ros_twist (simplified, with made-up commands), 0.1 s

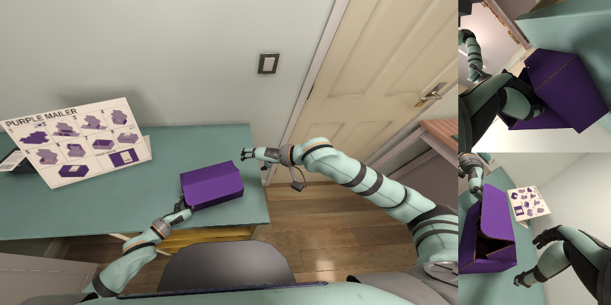R 385 -103 195, 29 24 -92, 37 86 35, 64, tips 12 1 105, 18 78 105, 4 77 105. L 328 137 94, 99 0 -13, 0 100 0, 0, tips 13 -31 104, 18 -42 104, 3 -41 104. Base. Head -3 49. Camera 87 -4 622, 63 -3 -77, -5 -100 0

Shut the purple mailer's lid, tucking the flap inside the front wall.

right_twist: {linear: {x: -0.017, y: 0.100, z: 0.064}, angular: {x: 0.14, y: 0.99, z: -0.46}}
right_gripper: {position: 0.065}
right_thumb: {thumb_x: 0.000, thumb_y: 0.000, thumb_z: 0.000}
right_index: {index_x: 0.000, index_y: 0.000, index_z: 0.000}
right_middle: {middle_x: 0.000, middle_y: 0.000, middle_z: 0.000}
left_twist: {linear: {x: 0.000, y: 0.000, z: 0.000}, angular: {x: 0.00, y: 0.00, z: 0.00}}
left_gripper: {position: 0.000}
left_thumb: {thumb_x: 0.013, thumb_y: -0.005, thumb_z: -0.008}
left_index: {index_x: 0.000, index_y: 0.000, index_z: 0.000}
left_middle: {middle_x: -0.004, middle_y: -0.028, middle_z: 0.015}
cmd_vel: {linear: {x: 0.000, y: 0.000}, angular: {z: 0.00}}
head: {pan: 0.00, tilt: 0.00}
